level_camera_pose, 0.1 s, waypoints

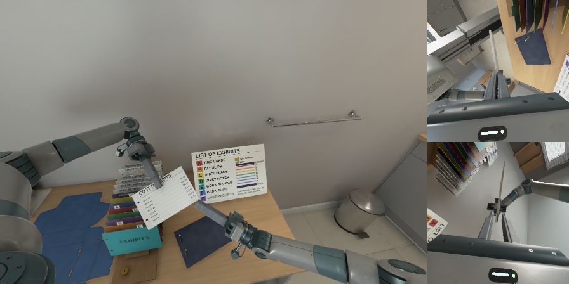R -51 552 365, -87 -32 39, -6 -70 -71, 24. L -205 508 421, 52 58 -62, 6 70 71, 3. Base. Camera 852, 0 59 81, 100 0 0
R487638341413468539494430429024 L449627355552558438506570571003 B500500500

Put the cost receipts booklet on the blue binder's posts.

R482636344413469539494429430024 L449627355552559438506570571000
